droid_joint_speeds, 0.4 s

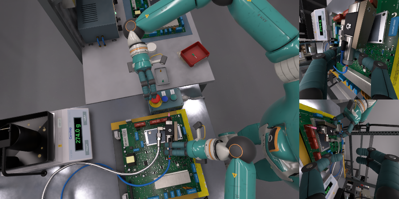R joints 129 82 -122 76 12 78 74, 543 -231 196, -4 95 -31, -2 31 95, 30, tips 0 -24 130, 12 23 131, -12 23 131. L joints 97 28 -60 117 36 -99 87, 503 -81 80, 68 -22 -69, -70 5 -71, 22, tips 0 21 145, 12 -18 146, -12 -20 146. Torso joints 413. Camera 571 -29 737, -4 -35 -93, -98 19 -3

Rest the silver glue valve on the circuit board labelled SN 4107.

[0.00, 0.00, 0.00, 0.00, 0.00, 0.00, 0.00, 0.76, 0.000, 0.000, 0.000, 0.000, 0.000, 0.000, 0.000, 0.000, 0.000, 0.01, -0.01, -0.01, -0.01, 0.01, 0.00, -0.02, 0.94, 0.000, 0.000, 0.000, 0.000, 0.000, 0.000, 0.000, 0.000, 0.000, 0.000]
